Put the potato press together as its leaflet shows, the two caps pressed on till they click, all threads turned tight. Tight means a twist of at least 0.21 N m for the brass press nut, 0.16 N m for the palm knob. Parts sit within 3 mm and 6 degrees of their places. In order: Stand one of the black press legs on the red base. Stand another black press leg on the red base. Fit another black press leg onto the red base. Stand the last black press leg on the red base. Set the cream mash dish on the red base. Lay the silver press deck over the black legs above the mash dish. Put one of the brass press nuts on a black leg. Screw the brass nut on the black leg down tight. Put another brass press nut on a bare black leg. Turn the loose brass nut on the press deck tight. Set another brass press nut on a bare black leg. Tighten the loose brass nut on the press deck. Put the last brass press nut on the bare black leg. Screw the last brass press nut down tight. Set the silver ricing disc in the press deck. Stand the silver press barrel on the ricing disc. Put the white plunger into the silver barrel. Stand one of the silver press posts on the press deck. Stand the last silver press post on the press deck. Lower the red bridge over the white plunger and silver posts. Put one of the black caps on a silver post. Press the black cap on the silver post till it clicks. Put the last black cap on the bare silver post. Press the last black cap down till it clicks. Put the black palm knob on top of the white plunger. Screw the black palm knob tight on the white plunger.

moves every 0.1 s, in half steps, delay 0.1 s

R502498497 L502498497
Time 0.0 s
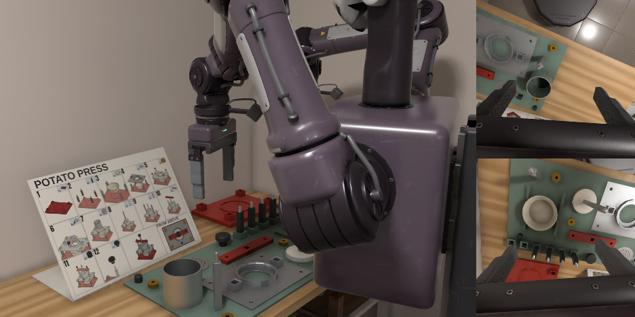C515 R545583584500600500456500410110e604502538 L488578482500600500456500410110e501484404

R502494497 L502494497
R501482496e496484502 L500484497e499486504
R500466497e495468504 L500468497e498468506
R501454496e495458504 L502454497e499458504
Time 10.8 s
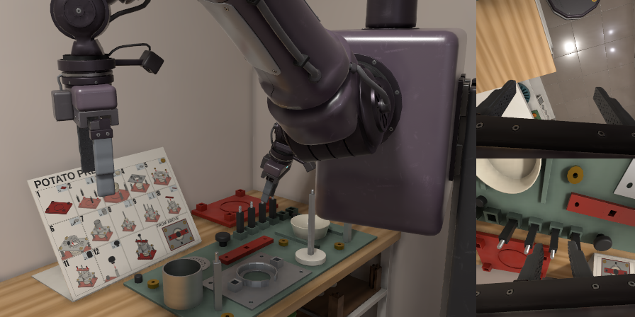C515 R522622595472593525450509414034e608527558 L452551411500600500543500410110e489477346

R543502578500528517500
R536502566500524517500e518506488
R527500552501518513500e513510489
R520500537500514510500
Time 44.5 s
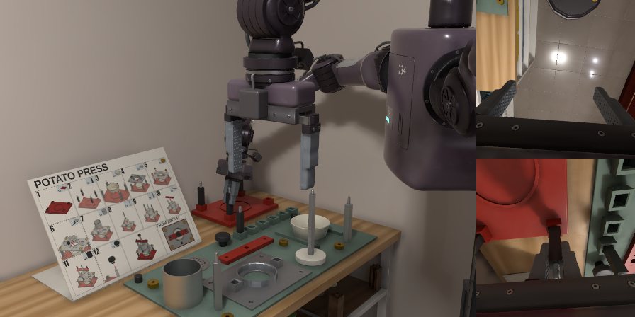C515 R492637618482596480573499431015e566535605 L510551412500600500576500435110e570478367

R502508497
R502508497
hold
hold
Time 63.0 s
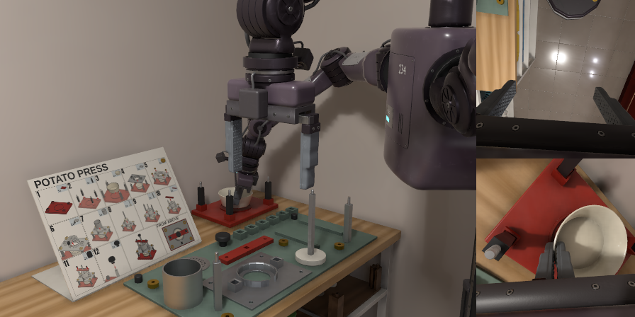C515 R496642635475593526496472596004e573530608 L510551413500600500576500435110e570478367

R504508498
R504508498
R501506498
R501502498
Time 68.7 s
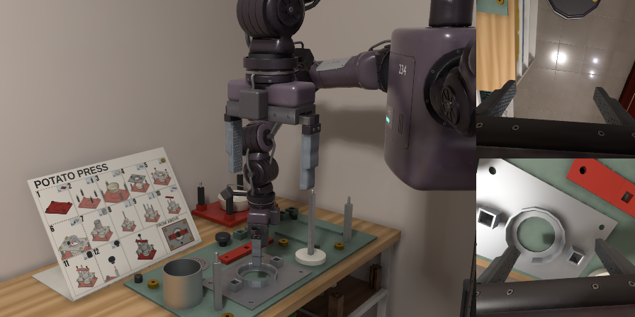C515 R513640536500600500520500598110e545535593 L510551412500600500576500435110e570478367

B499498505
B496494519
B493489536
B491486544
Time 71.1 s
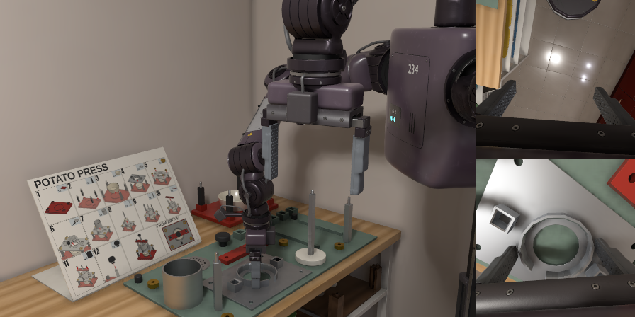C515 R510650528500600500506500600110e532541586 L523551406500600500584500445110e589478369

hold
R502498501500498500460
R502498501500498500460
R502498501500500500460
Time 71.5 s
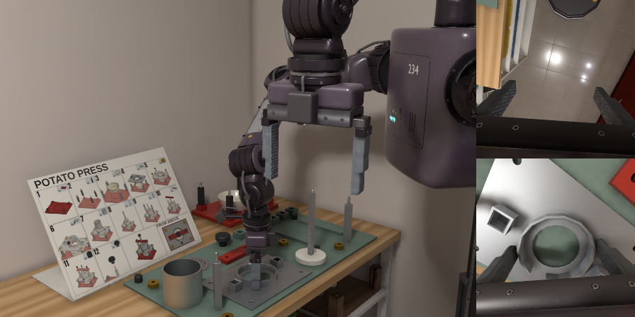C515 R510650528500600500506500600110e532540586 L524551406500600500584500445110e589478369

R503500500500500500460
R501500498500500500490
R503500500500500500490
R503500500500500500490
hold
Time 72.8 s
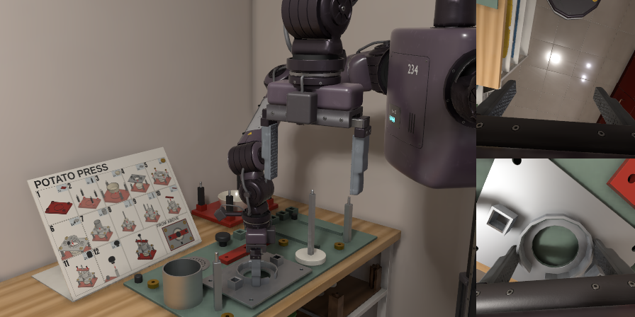C515 R510647528500600500506500600100e533538588 L523551406500600500584500445110e589478369

R492424514
R485418524
R475420541e523456529
R466426557
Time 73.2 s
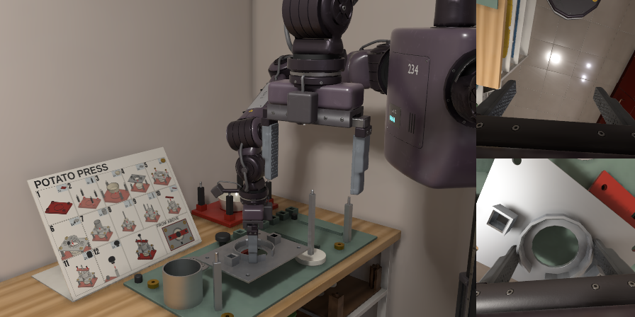C515 R506629534500600500505500600100e537530594 L524551406500600500584500445110e589478369

R464440573
R465452583500502500500
R472464590
R478472595
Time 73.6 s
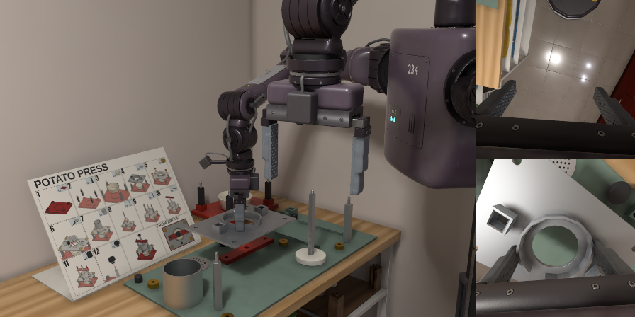C515 R499619549500600500506500600100e547526601 L523551406500600500584500445110e589478369

R490480599
R497482599
R506486601
R512488600
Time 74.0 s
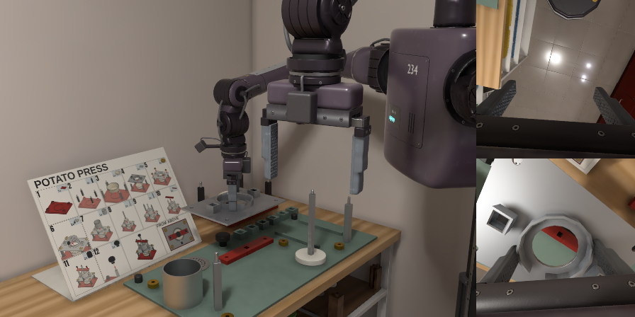C515 R496615571500600500506500600100e559525607 L523551406500600500584500445110e589478369

R517490599
R520492598
R520494598
R520494598
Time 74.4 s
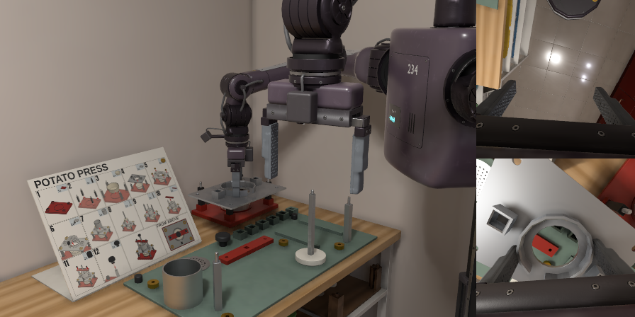C515 R500615593500600500506500600100e569526611 L523551406500600500584500445110e589478369

R517496599500500500500
R514498599
R507498599
R500498599
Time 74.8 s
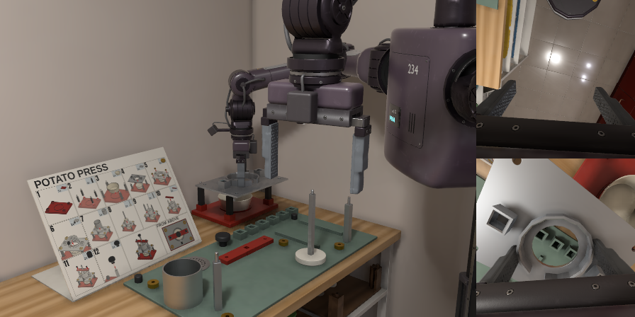C515 R503615616500600499506501600100e573526612 L523551406500600500584500445110e589478369

R491498597
R486502594e446494486 Le497498500
R482506583
R479506574
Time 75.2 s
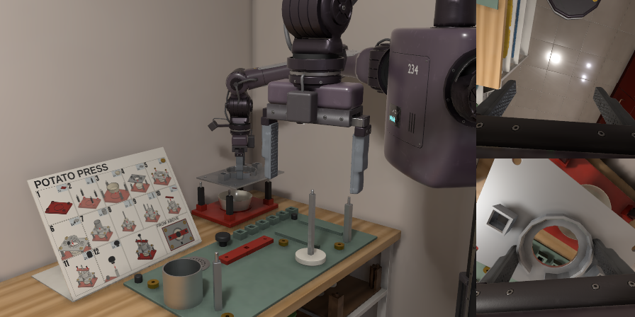C515 R500617639500600499506501600100e563526609 L523551406500600500584500445110e589478369

R486514549
R492514529
R497508510
R502498501
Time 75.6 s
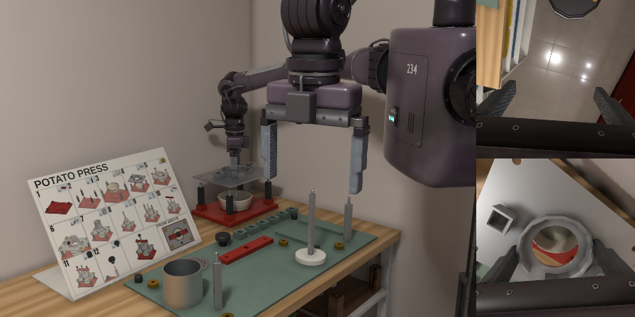C515 R497621647500600499506501600100e554528605 L523551406500600500584500445110e589478369

hold
hold
hold
hold
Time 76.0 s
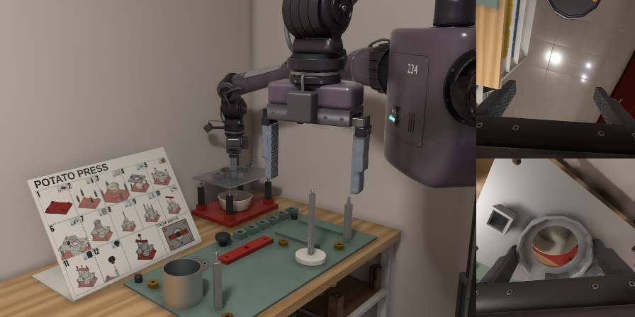C515 R497621648500600500506500600100e553528605 L523551406500600500584500445110e589478369

R505494494
R506494492
hold
hold
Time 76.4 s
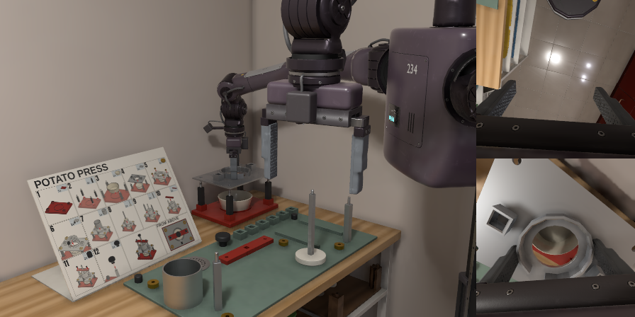C515 R497621647500600500506500600100e554528605 L523551406500600500584500445110e589478369

R504494495
hold
hold
R501498498
R501502498502500501500
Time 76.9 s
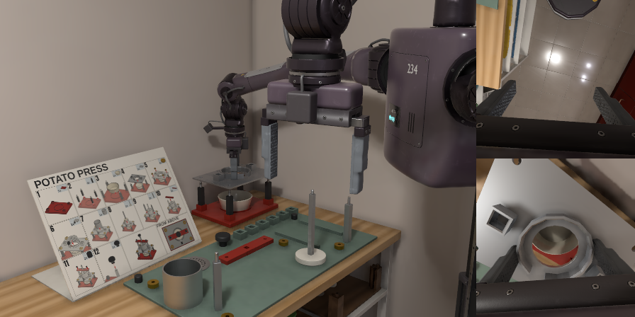C515 R497621647500600500506500600100e554528605 L523551406500600500584500445110e589478369

R501506498
R504506498
R505504496
R504504498
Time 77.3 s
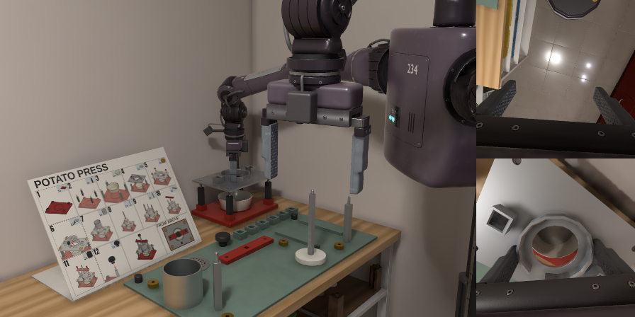C515 R497624647500600500506500600100e554529605 L523551406500600500584500445110e589478369

R502504497
R504504495
R505504496
R504506498
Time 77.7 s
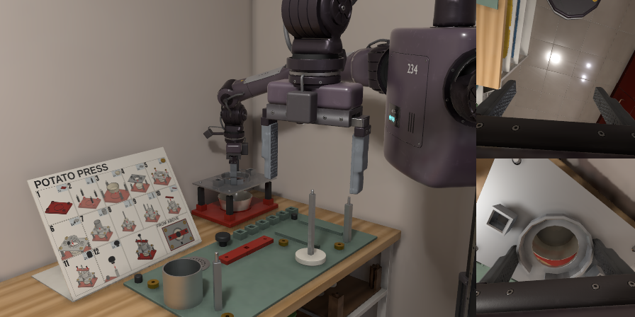C515 R497626647500600500506500600100e553530605 L523551406500600500584500445110e589478369

R502506497
R502504497
R502502497
hold
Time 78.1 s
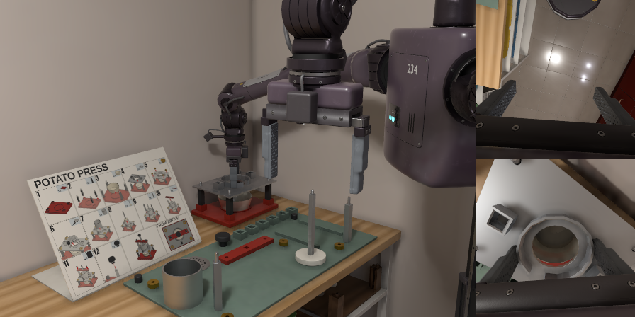C515 R496628647500600501506499600100e552531604 L523551406500600500584500445110e589478369

hold
hold
R502494497
hold
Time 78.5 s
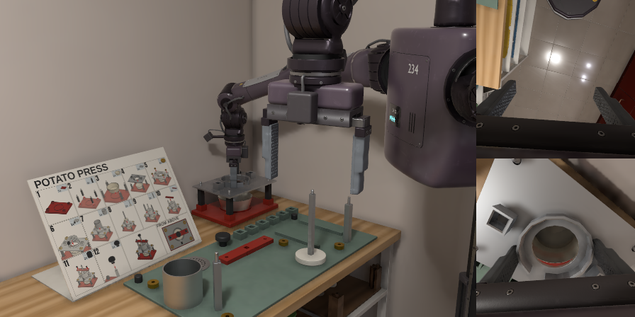C515 R497628647500600500506499600100e552531604 L523551406500600500584500445110e589478369

hold
hold
R504498498500500500510
hold
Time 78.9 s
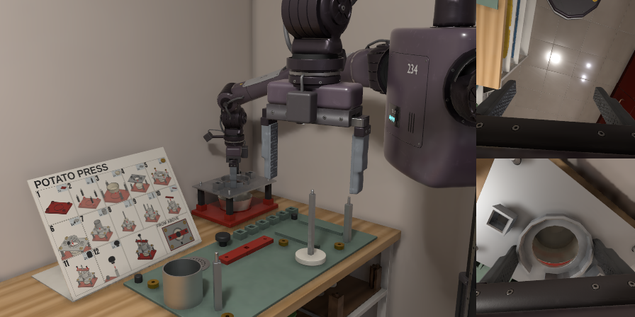C515 R496628647500600500506500600100e552531604 L523551406500600500584500445110e589478369

hold
hold
hold
hold
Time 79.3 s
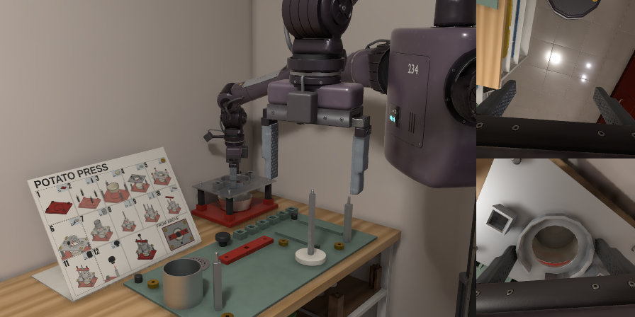C515 R496628647500600500506500600110e551531604 L523551406500600500584500445110e589478369

hold
R504486495
R504472495500500500497
R507458490
R512454479500504500475
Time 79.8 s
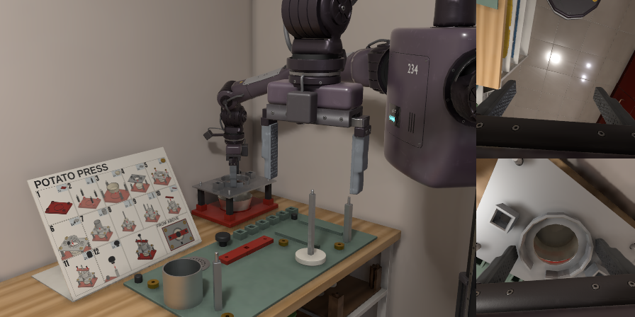C515 R497625647500600500506500600110e554529605 L523551406500600500584500445110e589478369

R526470454495514496500
R537490428490526493467
R542504412489532492500
R545510407487536491471
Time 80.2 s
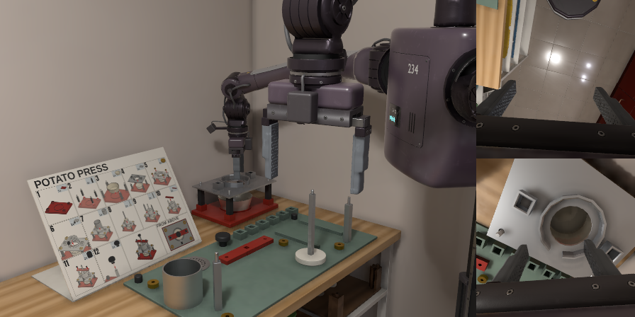C515 R502620636503600496520503598063e565527610 L524551406500600500584500445110e589478369

R546512405487536488500
R548510404487536488500
R546510402488536486500
R548510404489536485500
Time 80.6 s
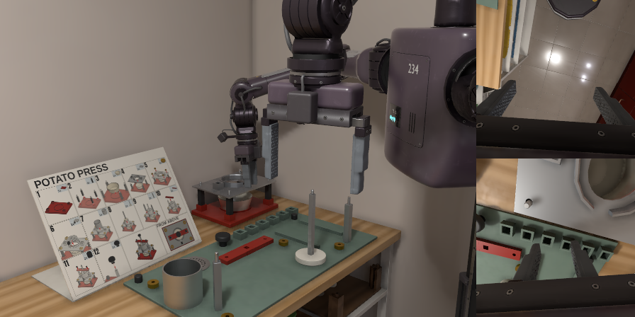C515 R513623612510598484549509587042e574527612 L523551406500600500584500445110e589478369

R548512404489536485500
R546518405489536485500
R544526408490536483500
R542536414491534481500
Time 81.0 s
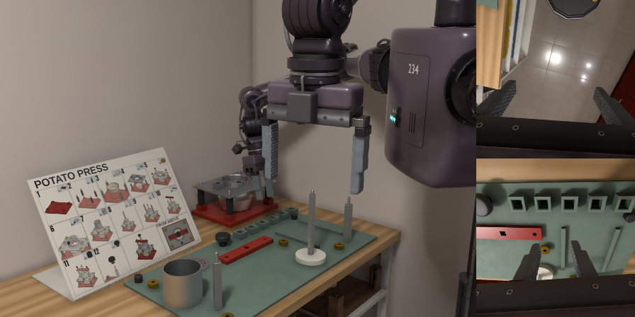C515 R522626594515596475569508572042e577527613 L524551406500600500584500445110e589478369

R536544430493530483500
R527548446493526485500
R516546467494522488500
R509536484496516492500
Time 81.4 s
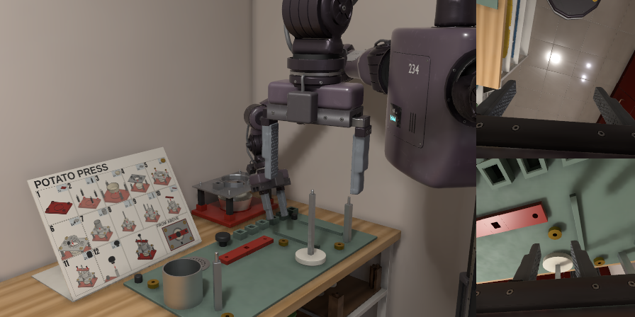C515 R528637581521592466584502555042e573529612 L523551406500600500584500445110e589478369

R504520495
hold
hold
hold
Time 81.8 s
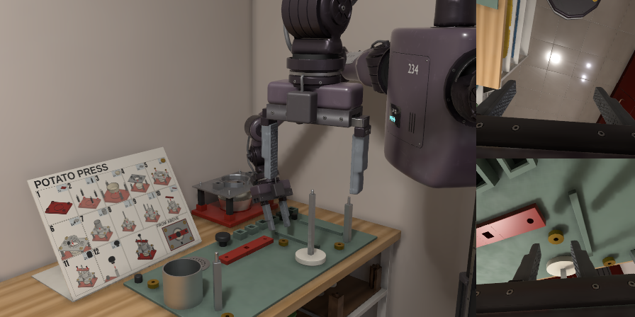C515 R529641580521591464586500551042e572530611 L523551406500600500584500445110e589478369

hold
hold
R500498500
hold
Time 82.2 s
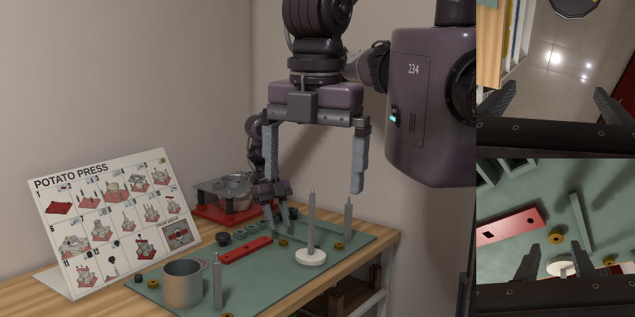C515 R529640580521591464586500551042e572530611 L523551406500600500584500445110e589478369

hold
hold
R505508496
R509520491
R511532485
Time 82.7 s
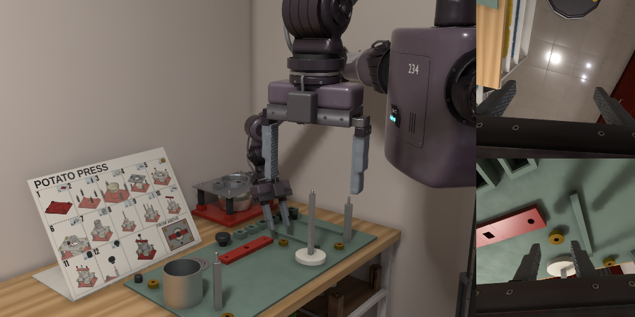C515 R529642579521591464586500551042e571530611 L523551406500600500584500445110e589478369

R512536484501500498500e475506494
R511532485
R507522487
R507512493
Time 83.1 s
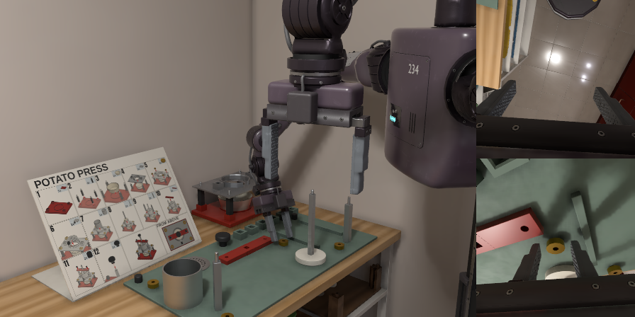C515 R531649576522591464586499551042e567532610 L523551406500600500584500445110e589478369

R504502498
hold
R503498500500500500460
R501498498500500500460
